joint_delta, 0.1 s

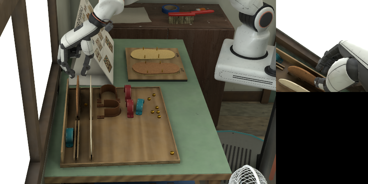R joints -44 46 59 -28 49 18, 654 563 161, -5 3 -100, 92 39 -3, 20, tips 21 46 177, 34 87 178, 9 88 178, -14 57 94, -30 55 84. Torso joints 533. Base. Camera 86 1765 923, 23 -81 -54, -96 -29 4

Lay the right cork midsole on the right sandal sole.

R501507519508454526501t500500500m500500500r500500500l500500500
